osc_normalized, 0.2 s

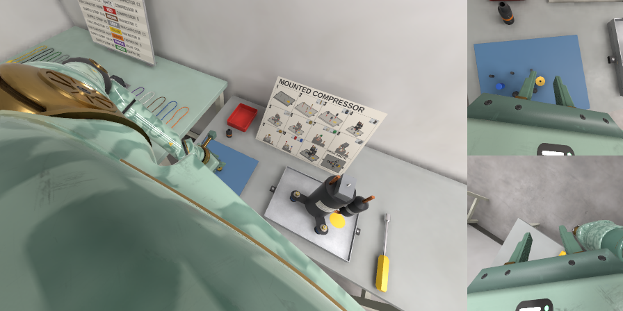R 327 -515 320, -19 -31 -93, -87 50 1, 55. L 300 348 87, 53 -7 -85, -10 -99 1, 35. Base. Head 44 59. Camera 75 47 748, 37 36 -86, 69 -72 0

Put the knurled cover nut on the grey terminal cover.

[0.000, 0.000, 0.000, 0.000, 0.000, 0.000, 0.00, -0.011, 0.020, -0.042, 0.000, 0.000, 0.000, 0.36, 0.000, 0.000, 0.000, 0.000, 0.000]
